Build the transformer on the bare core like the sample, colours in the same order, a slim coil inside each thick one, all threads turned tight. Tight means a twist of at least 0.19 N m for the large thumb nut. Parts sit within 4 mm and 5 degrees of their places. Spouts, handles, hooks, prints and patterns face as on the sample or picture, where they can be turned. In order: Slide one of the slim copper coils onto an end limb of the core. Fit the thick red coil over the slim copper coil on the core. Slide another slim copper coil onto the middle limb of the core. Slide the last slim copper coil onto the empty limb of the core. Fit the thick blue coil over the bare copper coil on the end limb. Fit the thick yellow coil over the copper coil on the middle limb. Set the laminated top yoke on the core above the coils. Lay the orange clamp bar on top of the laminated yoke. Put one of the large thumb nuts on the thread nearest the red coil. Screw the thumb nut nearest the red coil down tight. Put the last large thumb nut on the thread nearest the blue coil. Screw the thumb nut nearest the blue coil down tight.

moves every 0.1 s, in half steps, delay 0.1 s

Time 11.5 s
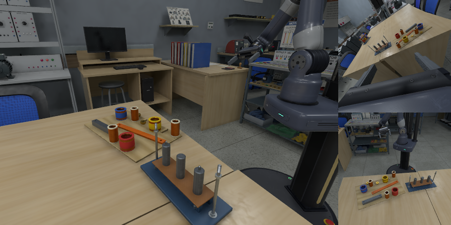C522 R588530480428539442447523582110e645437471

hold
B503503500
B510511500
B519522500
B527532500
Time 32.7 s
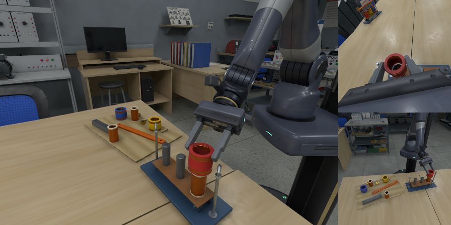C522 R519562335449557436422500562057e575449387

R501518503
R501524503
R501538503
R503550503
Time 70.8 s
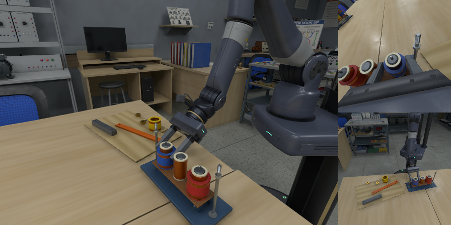C522 R499580362435558451440500580062e554464394

R511444509
R516426514500502500500
R517420516502510495500
R515422520507518490500
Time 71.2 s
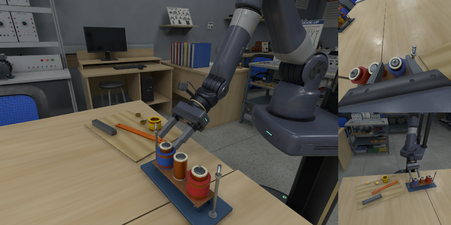C522 R501569364434558452441500581062e563454397

R514432528508524486500
R510442535509528484500
R503460547507528484500
R497474560506528483512
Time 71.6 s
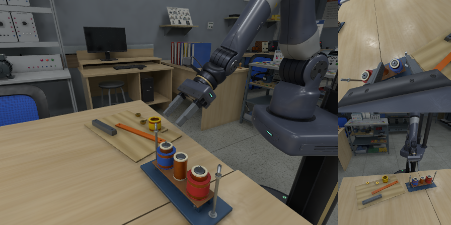C522 R504555369433567467455500589062e583442400

R492496571505528485500
R488514576505530485500
R483526573504530486500
R481530572503530488500
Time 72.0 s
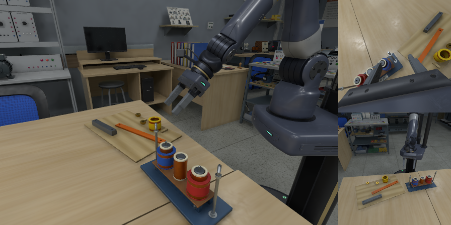C522 R503554384436575484476500597074e587440404

R482532575502532490500
R484530574501534494500
R484532574500534496500
R483534573500534496500
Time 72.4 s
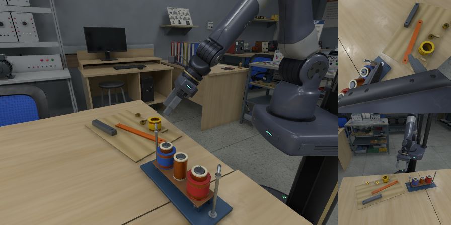C522 R499561399441581499499501600074e580443406

R483534573501534494500
R483534573501534494500
R483536571498534495500
R483536567498532495500
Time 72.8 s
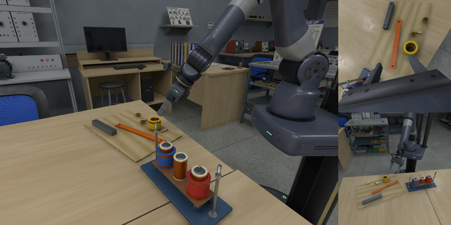C522 R495568415446583514525500597074e571448409

R484538561498530495500
R485538548498526495500
R486530531498520495500
R491520516498512495500
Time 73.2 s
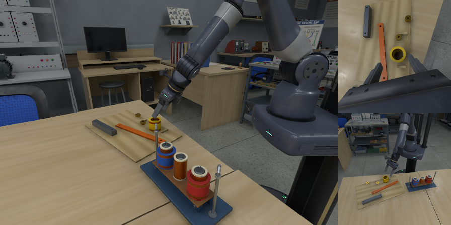C522 R491577428454586523546500589074e561454413

R498508505499506497500
R501502503
hold
hold
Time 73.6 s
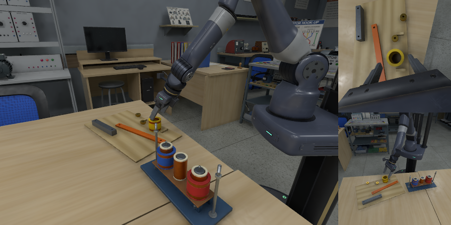C522 R490580430458587525551500586074e558457413

hold
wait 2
R501496498
hold
R502498501
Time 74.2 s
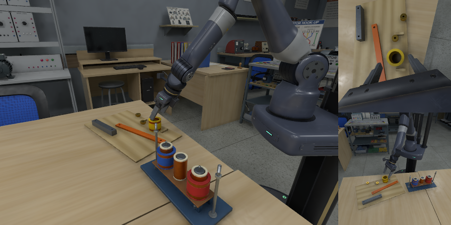C522 R490580430457587525551500586074e559457413

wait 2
R496510505
R492522507
R489530510
R486532511502500501500
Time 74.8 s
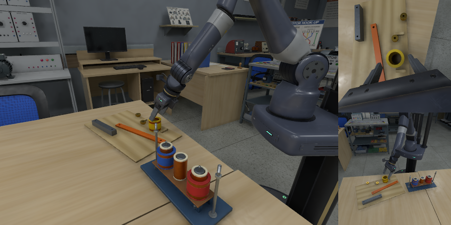C522 R489582431458587525551500586074e557458414

R487526510
R491516505
R497506503
hold
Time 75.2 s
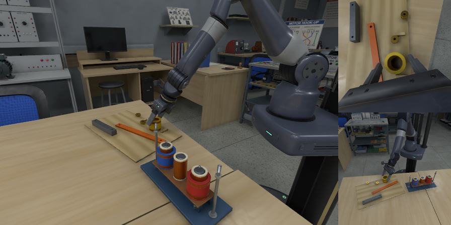C522 R486588433457587526551499586074e552463415

hold
R502498501500500500474
hold
hold
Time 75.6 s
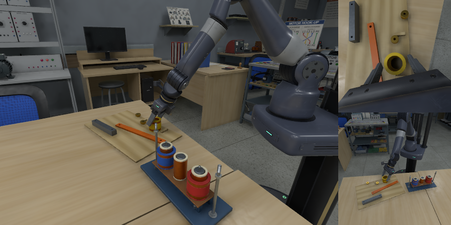C522 R486588433458587526551499586067e552463415

hold
hold
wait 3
R502484501
R503468499
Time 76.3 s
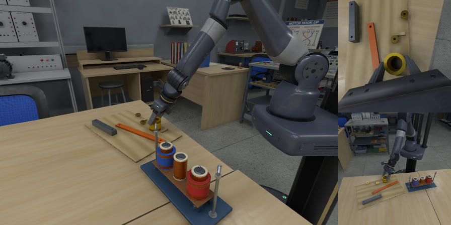C522 R486588433458587526551499586056e552463415

R504444491
R508426477
R513420456
R520424436
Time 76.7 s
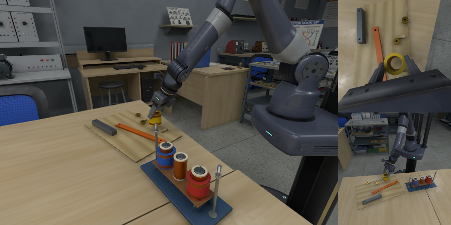C522 R487578430458587526551499586056e558457413

R523432425500498500500
R524438421
R523440418
R525442415499498502500
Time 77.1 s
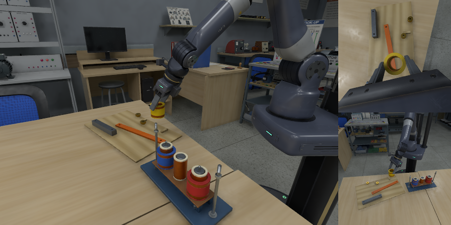C522 R491563415458587526550499586056e571448405

R526448413
R528452412
R527460409
R526466407498498499500
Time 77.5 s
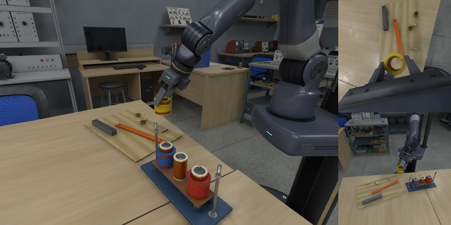C522 R496552396457587525550499587056e581443399

R528474403
R528482403
R528492403
R528502403499498502500
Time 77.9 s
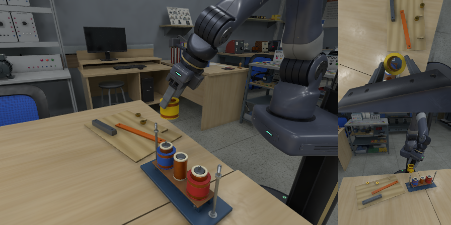C522 R502546375457587525549499587056e585442392

R527516409
R526528417
R517538442
R510544467
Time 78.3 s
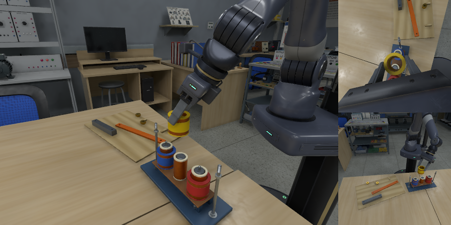C522 R508550355456586524548500588056e584446382

R507538485
R503524497
R502510501
hold
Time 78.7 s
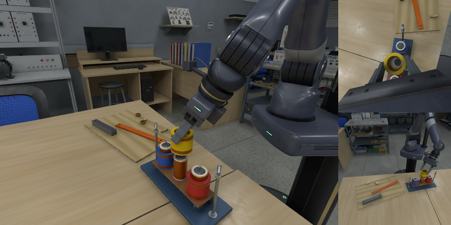C522 R509558350456586524548500588056e581450377

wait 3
R501496503
hold
R500496504
hold
hold
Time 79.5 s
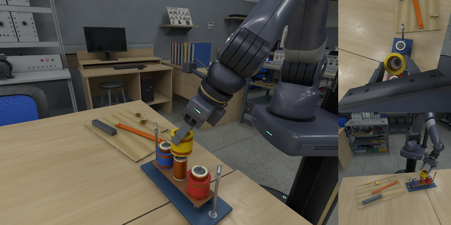C522 R509559350456587524548500588056e581450377

hold
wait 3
R502508501
R503520503501500498500
R503522503
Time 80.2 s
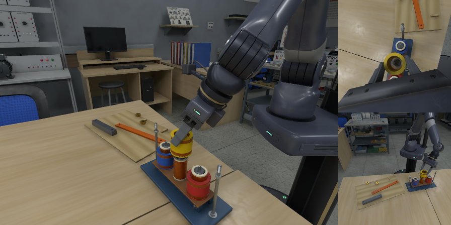C522 R509560350456587524548500588056e580450376

R501518503
R501516503
R501520503
R502536501
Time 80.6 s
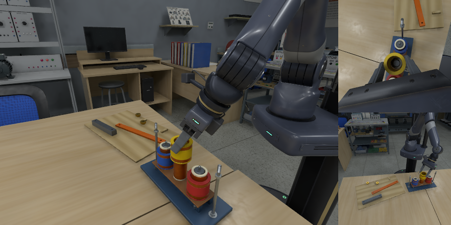C522 R509565350457587525548499588056e578452374

R502550501
R503554503
R503548503
R501536503
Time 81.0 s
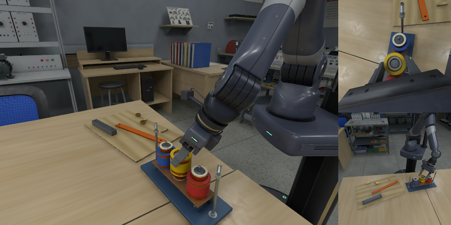C522 R509576351457587525548499588056e574457370

R502520501
R502506501
hold
hold
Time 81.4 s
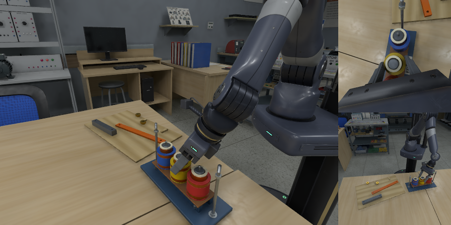C522 R509580350457587525548499588056e571460368

R501500503500500500510
R501500503500500500507
hold
R502498501
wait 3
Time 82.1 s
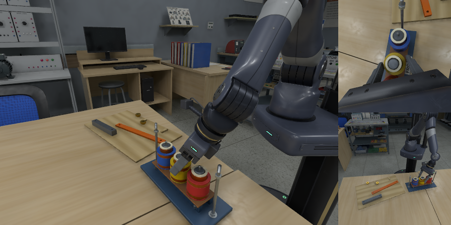C522 R509581350457587525548499588063e571460368

R501486503
R501468503
R501442503
R500420504
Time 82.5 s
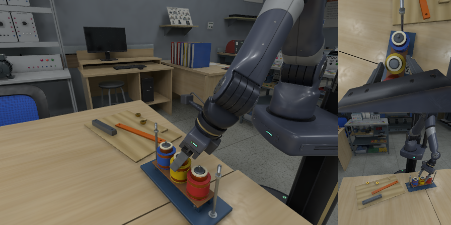C522 R509576351457587525548499588063e572459369

R490406513499500502500
R477410527501500503479
R455428548503502503500
R438454564504504506500
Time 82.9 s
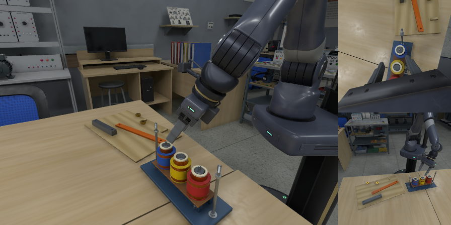C522 R505557354456586525548499588054e579450378

R430476574503506508500
R426490577505506509500
R425500578505506509500
R425504578505506509500
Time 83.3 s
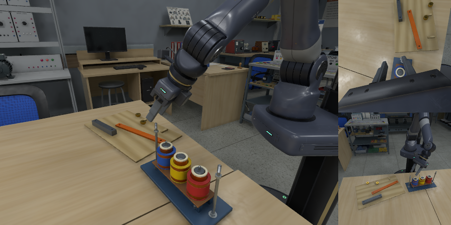C522 R490553370452583529552499586042e575450384

R426508577505504509500
R426514577505504509500
R429518576505506509500
R432524575505506509500
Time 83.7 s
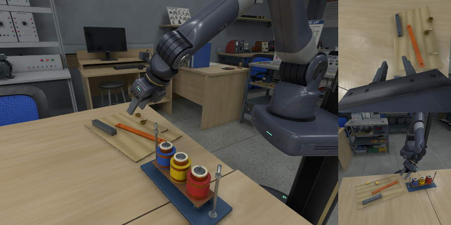C522 R473556387449579534555500584042e565454389

R430530574505506509500
R432534573505506509500
R433538571505504509500
R434540569505504509500
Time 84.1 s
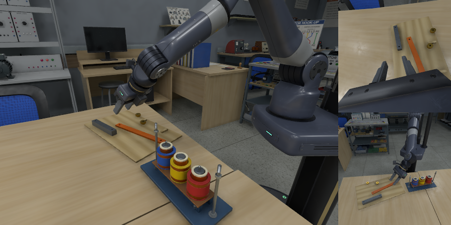C522 R458563403446575539559500581042e554463394

R435544567505506509500
R438546566506506507500
R438546564506506507500
R442546562505504509500
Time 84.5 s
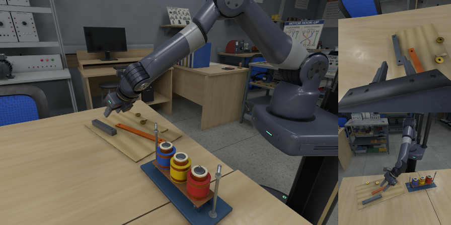C522 R443573418445570544562499578042e543476399

R451542550503504508500
R463536538504504506500
R476528524
R487518514501500503500
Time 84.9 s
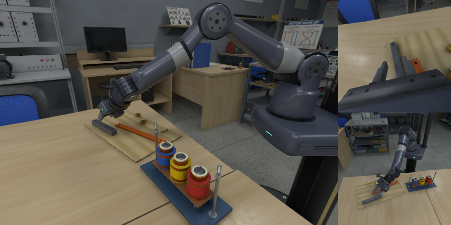C522 R434582428443567548565500576042e535490404

R495508506
hold
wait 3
R501500498
hold
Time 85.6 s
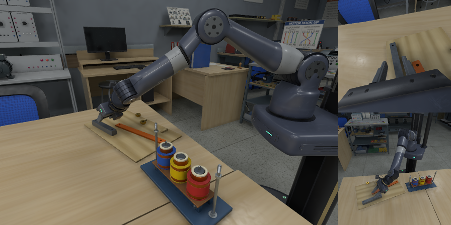C522 R432584429442566548564500576042e533494405

R503498499
hold
hold
hold
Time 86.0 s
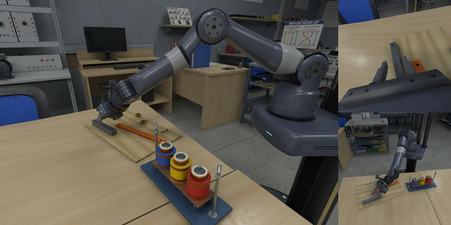C522 R432584429442566548564500576042e533494405

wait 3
R498506504
R493516510
R486530516503500499500
R481536518
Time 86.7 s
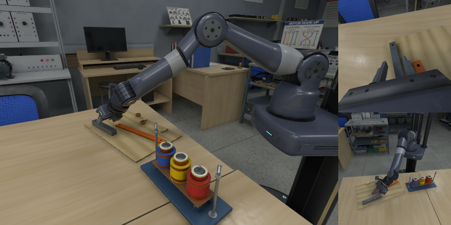C522 R430587431443566549564499576042e532498405

R483536519
R486524516
R491518509
R493512506
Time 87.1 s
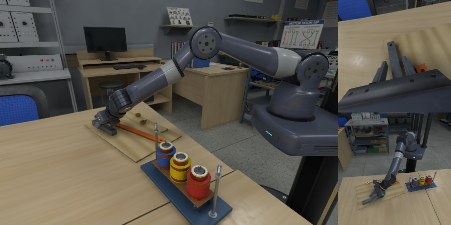C522 R427593434443566549564499576042e530505407

hold
hold
hold
R502498501500500500474
hold
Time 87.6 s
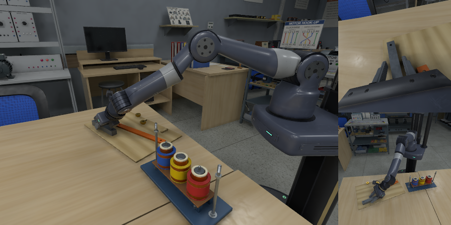C522 R426595434443566549564499576042e529507407

hold
hold
hold
hold
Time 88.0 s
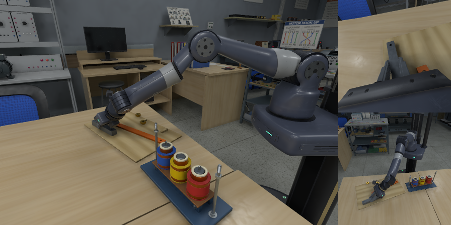C522 R426595434443566549564499576024e529507407

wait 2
R502484501
R503466497
R512434488
R524414471
R544414452499504502500
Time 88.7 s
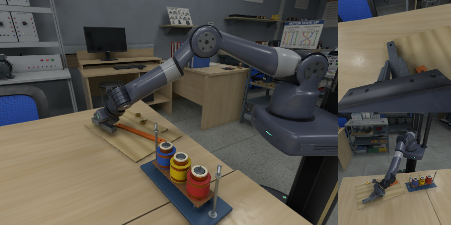C522 R427589433443566549564499576024e531502407

R559430437499506502500
R565440428500506500500
R568446427500506500500
R568448425500508500500
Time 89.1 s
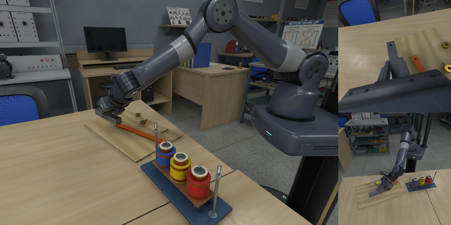C522 R439574420444566550567499574024e538484399

R569448424500508500500
R570452422500508500500
R573456421501508503500
R573462421501506503500
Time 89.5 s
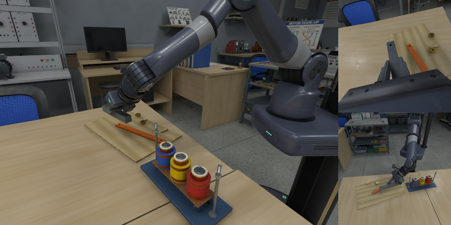C522 R453564404447566553571499571024e548472390

R573466421500506500500
R575472422500508500500
R576476418500508500500
R577482416500508500500
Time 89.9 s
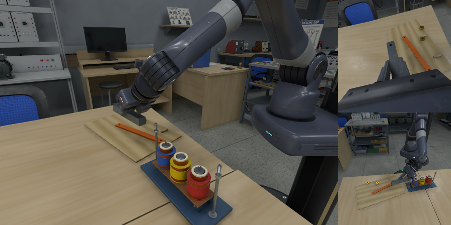C522 R469557386450565556574500567024e557465381

R577486416500508500500
R576492418500506500500
R576496418499506502500
R575502420499508502500
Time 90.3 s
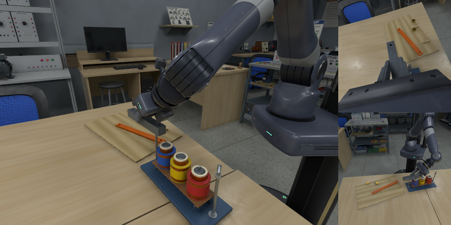C522 R485555368453566559578500563024e565463371

R571508424500506500500
R561522437500504500500
R545532452
R524530476
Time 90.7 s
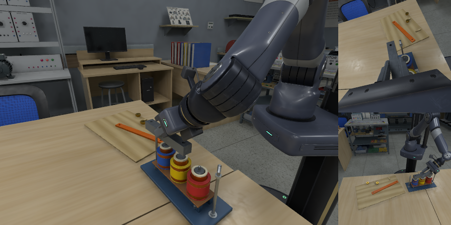C522 R499558351455565560580500560024e571465362

R510522491
R504512500
hold
hold
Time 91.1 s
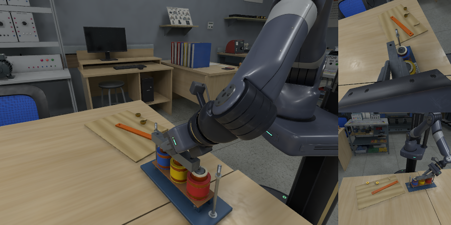C522 R502564348455565561580500560024e571468358

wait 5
R503494503
hold
R502494501
hold
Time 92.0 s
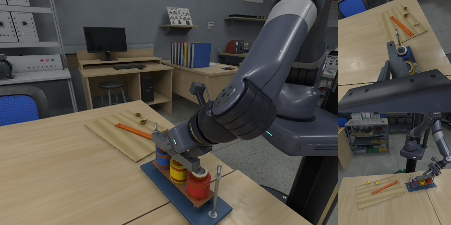C522 R502564348455565561580500560024e571468358

hold
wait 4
R512494508
R521494516
R528496521503500499500
